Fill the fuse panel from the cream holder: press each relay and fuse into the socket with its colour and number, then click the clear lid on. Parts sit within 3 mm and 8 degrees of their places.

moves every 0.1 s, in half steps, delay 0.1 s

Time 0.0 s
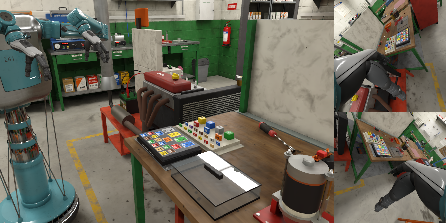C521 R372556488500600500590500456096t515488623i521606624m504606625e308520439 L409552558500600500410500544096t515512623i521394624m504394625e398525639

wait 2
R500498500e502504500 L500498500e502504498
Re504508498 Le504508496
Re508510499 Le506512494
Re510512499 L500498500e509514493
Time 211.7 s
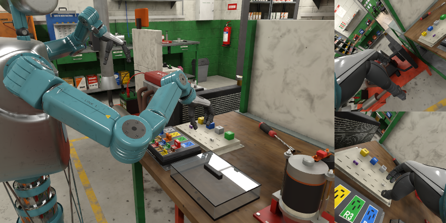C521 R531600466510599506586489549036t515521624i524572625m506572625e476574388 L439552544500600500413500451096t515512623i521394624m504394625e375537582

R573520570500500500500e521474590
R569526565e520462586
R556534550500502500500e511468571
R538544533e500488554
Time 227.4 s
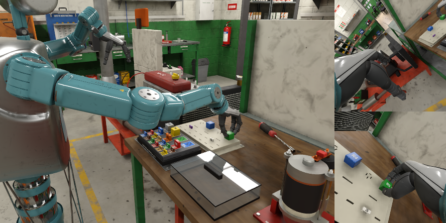C521 R559613472509600505587490549022t515528624i524565625m506566625e483562407 L439552544500600500413500451096t515512623i521394624m504394625e375537582

R502478500
R498472500
R484458497
R466450494
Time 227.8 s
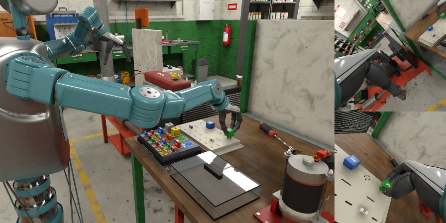C521 R559609473509600505587490549022t515528624i525565625m506565625e483560406 L439552544500600500413500451096t515512623i521394624m504394625e375537582

R435462489
R407480485
R393494482
R391498482
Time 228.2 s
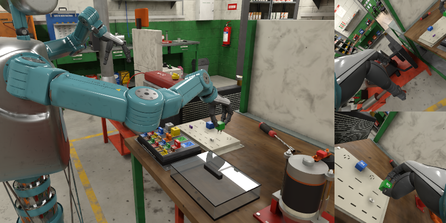C521 R546601470509599505587490549022t515528624i525565625m506565625e483558393 L439552544500600500413500451096t515512623i521394624m504394625e375537582

R391502482
R393502482
R401506483
R417512486
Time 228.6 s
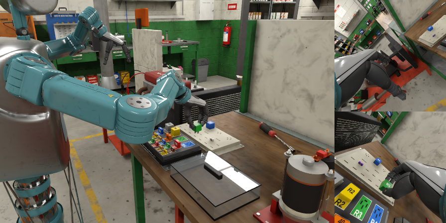C521 R525601467509599505587489548022t515528624i525565625m506565625e479559381 L439552544500600500413500451096t515512623i521394624m504394625e375537582

R452520492
R484528499
R498528500
R500524500
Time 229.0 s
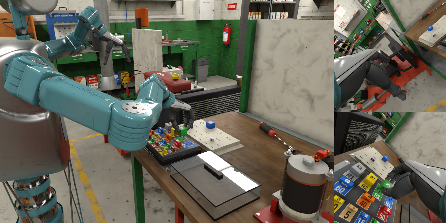C521 R511604465509599505587490548022t515528624i525565625m506565625e477561377 L439552544500600500413500451096t515512623i521394624m504394625e375537582

R500518500
R500518500
R502518500
hold
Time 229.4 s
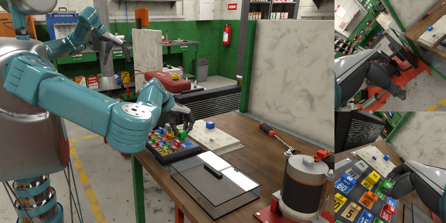C521 R511607465509599505587490549022t514528624i525564625m506565625e477562377 L438552544500600500413500451096t515512623i521394624m504394625e375537582

hold
Rt506535485i496481493m499483493
R502514498t506539482i496479492m499482492
R502520496
R500526496
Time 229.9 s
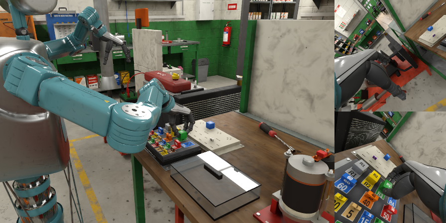C521 R511607465509599505587490549022t514528624i523564625m506565625e477562377 L439552544500600500413500451096t515512623i521394624m504394625e375537582

R500532496m499481492
R500536494
hold
hold
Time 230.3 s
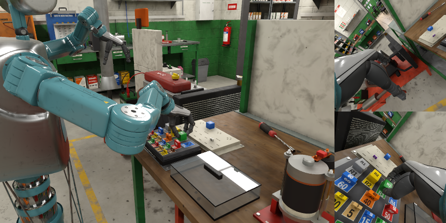C521 R511609464510599506587489549021t514529624i524564625m505565625e476563376 L438552544500600500413500451096t515512623i521394624m504394625e375537582

hold
R500514498t502521493i499489496m501490496
R500502500t500501500i500499500m500499500
R500500500t500499500i500501500m500501500
R500500500t500499500i500501500m499501500
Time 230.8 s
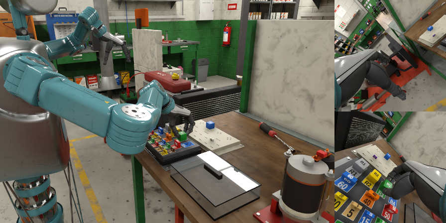C521 R511609464509599505587490549023t514528624i524566625m506566625e476563377 L439553544500600500413500451096t515512623i521394624m504394625e375537582

R500498500t500499500i500502500m499502500
R500490500t500498500i500502500m499502500
R504466502t500494500i500505500m500505500
R511442511t501496500m501504500
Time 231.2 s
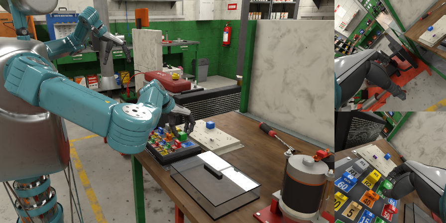C521 R511608464508600505587490549028t514526624i524568626m504569625e477563377 L439552544500600500413500451096t515512623i521394624m504394625e375537582

R532438534i500503500m502502500
R554448556
R571468571
R576488578
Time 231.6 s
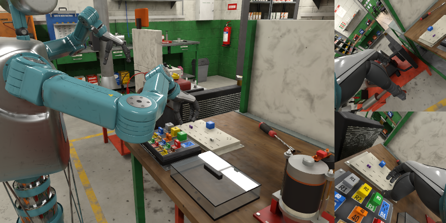C521 R516597469509600505587490549036t515522624i524572626m506572625e481559385 L439552544500600500413500451096t515512623i521394624m504394625e375537582

R578500582
R576506580
R573524576
R565546567
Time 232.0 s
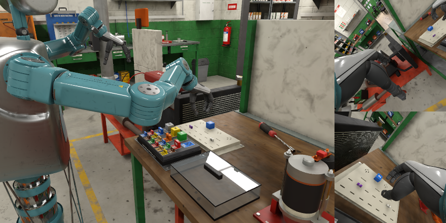C521 R534595488508600504587491549036t515522624i524572626m506572625e484557405 L439552544500600500413500451096t515512623i521394624m504394625e375537582

R545568545
R524578522
R510566507
R502544502
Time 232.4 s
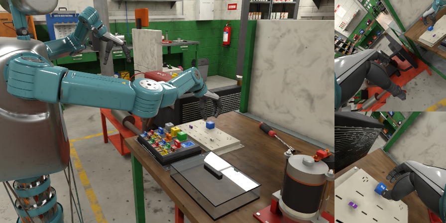C521 R544605498508600504587491549036t515522624i524572626m506572625e482560421 L439552544500600500413500451096t515512623i521394624m504394625e375537582

R500522500
hold
hold
hold
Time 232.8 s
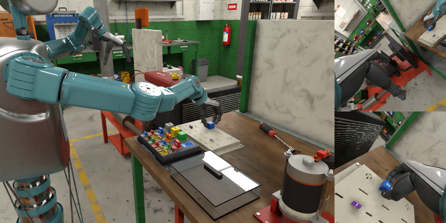C521 R544613499509600505587490549036t515522624i524572626m506572625e481562422 L439552544500600500413500451096t515512623i521394624m504394625e375537582

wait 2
Rt500505501i500494500m500495500
hold
Rt500505500i500494500m500495500
Rt500506500i500494500m500495500
Rt500501500i500498500m500495500
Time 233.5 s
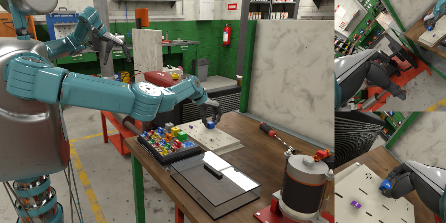C521 R544613499509600505587490549027t515526625i524567626m506567625e481562422 L439552544500600500413500451096t515512623i521394624m504394625e375537582

Rt501508498i499496499m500497499
Rt502520494i498491497m500493497
Rt503532488i498485495m499488494
R500496500t503532487i498484494m499486493
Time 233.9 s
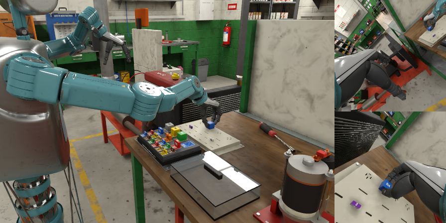C521 R544613499509600505587490549024t515527625i524565626m507566626e481562422 L439552544500600500413500451096t515512623i521394624m504394625e375537582

R500490500t503533487i498482494m499485493
R500482500e502500498
R500476500
R496468494i497483494
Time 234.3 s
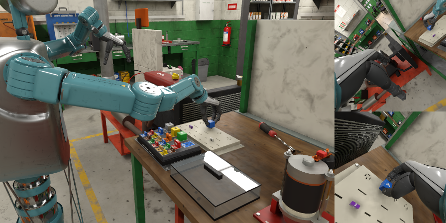C521 R544612499509600505587490549022t515528624i524565626m506565625e481562422 L439552544500600500413500451096t515512623i521394624m504394625e375537582

R491454485
R478456466
R464470439
R452486420
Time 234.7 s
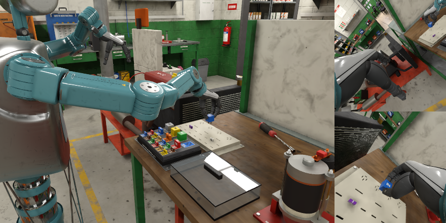C521 R543604496509599505587490549022t514528624i523564626m506565625e483560416 L439552544500600500413500451096t515512623i521394624m504394625e375537582

R448494414
R448500414
R448502416
R448502416
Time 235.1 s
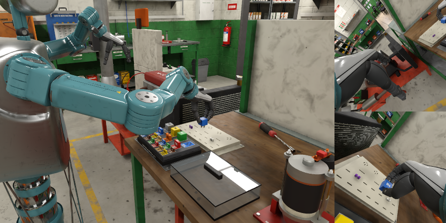C521 R533600480510599505587489549022t514528624i523564626m506565625e482560393 L439552544500600500413500451096t515512623i521394624m504394625e375537582

R448502416
R452506422
R459512435
R473518456
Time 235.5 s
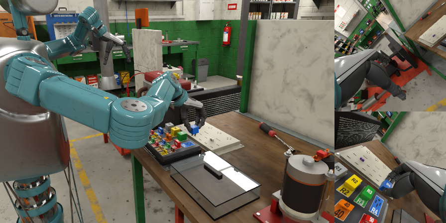C521 R522601462509599505587489549022t514528624i523564626m506565625e477559374 L439552544500600500413500451096t515512623i521394624m504394625e375537582

R487522481
R496524496
R500524500t505533487m499485494
R500520500
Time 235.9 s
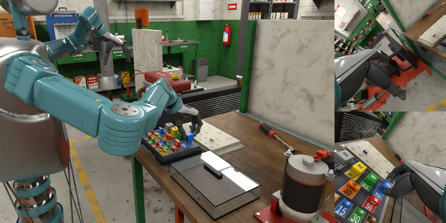C521 R517605454509599505587490549022t514528624i523564626m506565625e473559368 L439552544500600500413500451096t515512623i521394624m504394625e375537582

R500518500
R502518500
hold
hold
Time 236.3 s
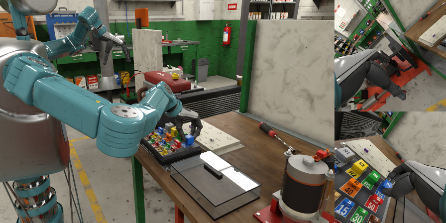C521 R517607454509599505587490549022t515528624i523564625m506565625e473560368 L438552544500600500413500451096t515512623i521394624m504394625e375537582

Rt506537483i498481493m500483493
R502514498t506541481i497479492m499482492
R502520498t506541480
R500526496m499481491
R500532496i498478491
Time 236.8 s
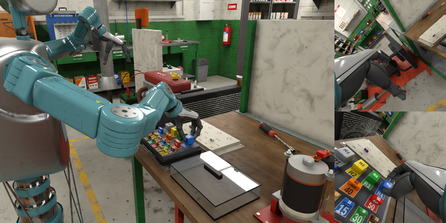C521 R517608454509599505587490549021t515528624i523564625m506565625e473560368 L438552544500600500413500451096t515512623i521394624m504394625e375537582

R500536494
hold
hold
hold
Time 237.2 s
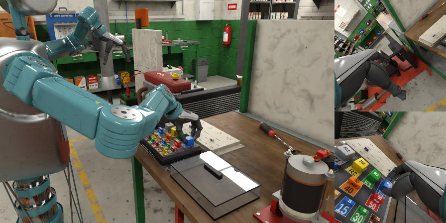C521 R517609454510599506587489549021t515529624i524565625m507565625e473560368 L438552544500600500413500451096t515512623i521394624m504394625e375537582

R500514498t502522493i498489497m499490496
R500502500t500499500i500499500m500499500
R500500500i500501500m500501500
R500500500t500499500i500501500m500501500
R498498500t500499500i500502500m500502500
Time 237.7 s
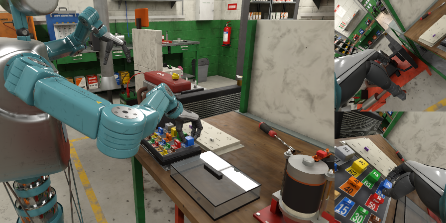C521 R517609454509600505587490549025t515526624i524566626m507566625e473560368 L439553544500600500413500451096t515512623i521394624m504394625e375537582

R500492500t500498500i500502500m500502500
R500480500t500495500i500506500m500506500
R502466494t500496500i499505500m499505500
R508454473i499503500m499502500
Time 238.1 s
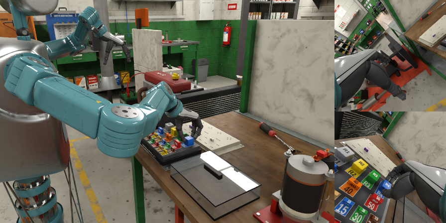C521 R517607454509600505587490549031t515524624i524569626m507570625e473559368 L439552544500600500413500451096t515512623i521394624m504394625e375537582

R514450447
R518464425i500499500
R523482411
R525494406
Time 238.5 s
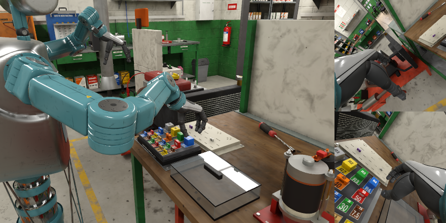C521 R519598444509599505587490549036t515522624i524572626m506572625e469553360 L439552544500600500413500451096t515512623i521394624m504394625e375537582

R525498404
R523502403
R525502406
R523502411
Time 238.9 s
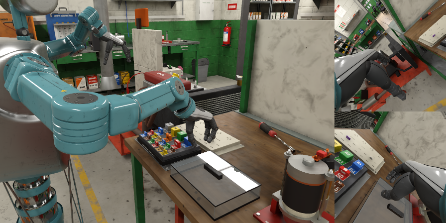C521 R525597423509599505587490549036t515521624i524572626m506572625e459546348 L439552544500600500413500451096t515512623i521394624m504394625e375537582

R520504419
R517512439
R511520459
R505522480
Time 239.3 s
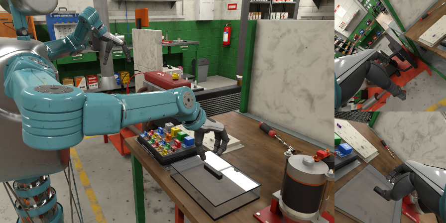C521 R529598406509599505587490549036t515521624i524572626m506572625e452541342 L439552544500600500413500451096t515512623i521394624m504394625e375537582

R500520494
R500512500
hold
hold
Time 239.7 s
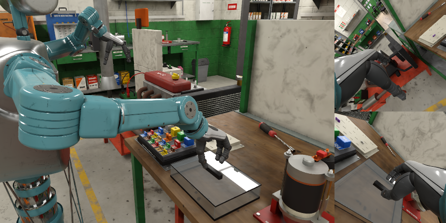C521 R530602403509599505587490549036t515521624i524572626m506572625e451541342 L439552544500600500413500451096t515512623i521394624m504394625e375537582

R500512500t500502500i500496499m500498500
R502524498500498500500t500505500i500494500m500495500
R502530498
R500526500t500504500i500497500m500495500
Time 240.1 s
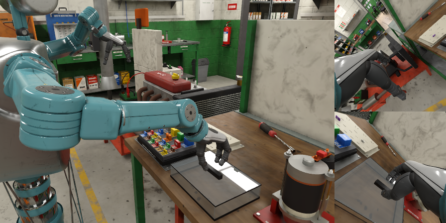C521 R530604403509599505587490549031t515523624i524568625m506570625e452541342 L439552544500600500413500451096t515512623i521394624m504394625e375537582

R500514500i500498500m500499500
Rt501515496i499491497m500493497
Rt500502500i500498500m500499500
Rt501512497i499495498m500494498
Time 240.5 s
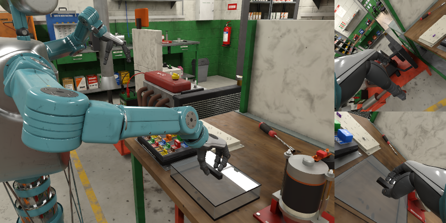C521 R530608403509599505586490549020t516530624i523563625m506565625e453542343 L439552544500600500413500451096t515512623i521394624m504394625e375537582

Rt499494502i501505501m500503502
Ri501504501
Rt499492501i501504501
Rt500497500
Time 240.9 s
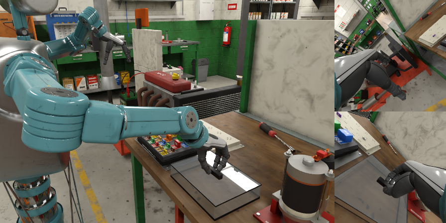C521 R530608403509600505586490549019t515531624i524564625m506564625e453542343 L439552544500600500413500451096t515512623i521394624m504394625e375537582

hold
Rt500501500
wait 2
Rt500504500i500495500m500494500
Rt500504500
Rt500504500i500495500m500494500
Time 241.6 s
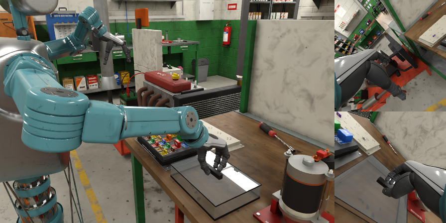C521 R530608403509599505586490549018t515530624i524563625m506563626e453542343 L439552544500600500413500451096t515512623i521394624m504394625e375537582

Rt500504500i500495500m500499499
Rt500504500
Rt501507498i499496499m500495498
Rt503525490i497488495m499486494
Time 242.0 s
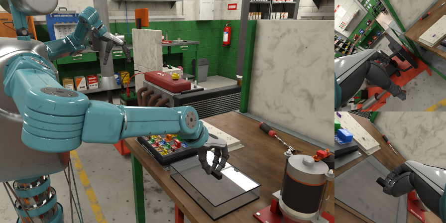C521 R530608403509599505586490549012t515533624i524559626m506560625e453542343 L439552544500600500413500451096t515512623i521394624m504394625e375537582

Rt505538479i496480491m498479490
R500488500t505537480m499481490
R500470500t504535482
R498444504t504531485i495484493m498483491
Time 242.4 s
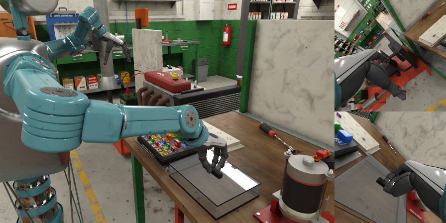C521 R530607403509600505586490549007t516536624i526558625m507558625e452542343 L439552544500600500413500451096t515512623i521394624m504394625e375537582

R493416514t504528487i495486494m503486493
R484410533t502524490i496489495m502489495
R470424554t500519493i498491497m498491497
R460450575t500515495i499492498m500493498
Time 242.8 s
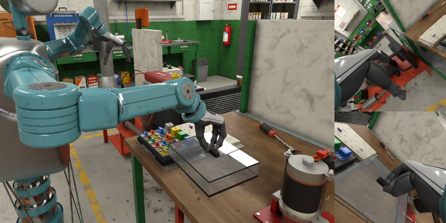C521 R527590408509599505586490549008t516535624i523558625m506557625e451539342 L439552544500600500413500451096t515512623i521394624m504394625e375537582

R453476589t499513496i499493498m500494498
R449492594t499511496i498494498m500494497
R447498596t499509497i499495498m500495497
R449498596t499508498i499496499e551528546
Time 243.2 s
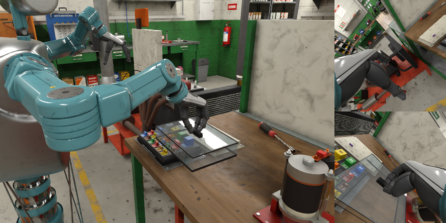C521 R517585427509600505586490549009t515534624i524558626m506558626e457543346 L439552544500600500413500451096t515512623i521394624m504394625e375537582

R449500594t500513496i499495498m500494497
R447500594t501519493i498492497m499491496
R447502596t501520493
R451506591500502500500t501520493i499491497m499490496
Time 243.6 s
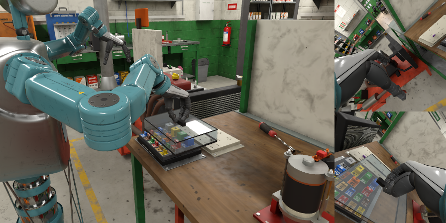C521 R506585447509600505587490549009t515534624i523558625m507558625e469550359 L439552544500600500413500451096t515512623i521394624m504394625e375537582

R456516581t501521492i499490496m499489495
R466530560i498490496
R482544531
R493544510t501519493i498491497m500490495
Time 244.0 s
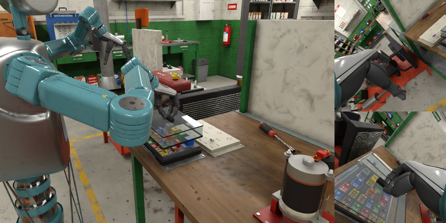C521 R497590463509600504587490548009t515534624i524557625m506558625e477557375 L439552544500600500413500451096t515512623i521394624m504394625e375537582

R500534502
R500520500
Rt500518494i498492497m499491496
Rt500517494i498493497
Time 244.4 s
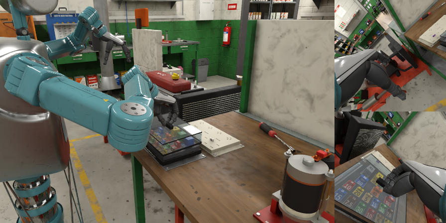C521 R497596463509600505587490548009t515534624i524557625m507558625e477561376 L439552544500600500413500451096t515512623i521394624m504394625e375537582

Rt500516495
Rt500515495i499494498m499492497
R502500500
R504504500500502500500t500516494m499492496
